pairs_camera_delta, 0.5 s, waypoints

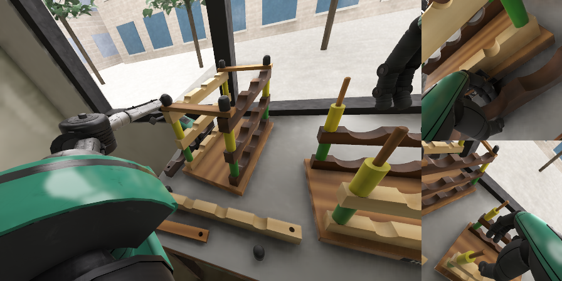R 220 -33 161, 20 77 60, 21 -63 74, 41, tips 14 19 125, 24 75 125, 6 74 125, -10 40 66, -21 39 60. L -82 13 704, 20 77 61, -86 -16 48, 34, tips 15 -23 124, 23 -72 125, 6 -72 125, -10 -40 65, -21 -39 59. Base. Head 50 28. Camera 1197, -20 -78 -60

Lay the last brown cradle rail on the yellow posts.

R: position x=-4 y=-11 z=-8 thumb thumb_x=+0 thumb_y=-1 thumb_z=+0 index index_x=+0 index_y=+0 index_z=+0 middle middle_x=+0 middle_y=+0 middle_z=+0 ring ring_x=+0 ring_y=+0 ring_z=+0 little little_x=+1 little_y=+0 little_z=-1 | L: position x=+0 y=+0 z=+0 grip=-10 thumb thumb_x=+0 thumb_y=-4 thumb_z=+0 index index_x=+0 index_y=+7 index_z=+0 middle middle_x=+0 middle_y=+6 middle_z=+0 ring ring_x=+0 ring_y=+0 ring_z=+0 little little_x=+0 little_y=+0 little_z=+0 | base forward=+0 left=+0 turn_left=+0.0
